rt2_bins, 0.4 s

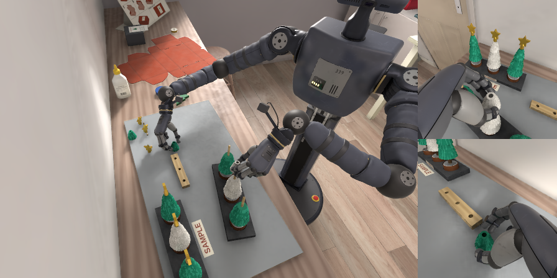R 564 -395 39, -4 57 -82, 100 7 0, 38, tips 15 20 124, 24 73 125, 6 73 126, -10 41 66, -21 39 59. L 583 -46 232, 19 -54 -82, -94 -33 0, 22, tips 15 -26 125, 23 -62 125, 6 -64 126, -9 -40 64, -21 -39 58. Base. Camera 986 184 883, -49 -43 -75, -67 74 1

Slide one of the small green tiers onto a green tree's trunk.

0 128 128 127 128 128 128 189 128 132 128 128 123 128 128 122 128 128 128 128 128 128 128 128 128 125 128 128 128 235 128 128 128 128 128 128 128 128 128 128 128 128 128 128 128 128 128 128
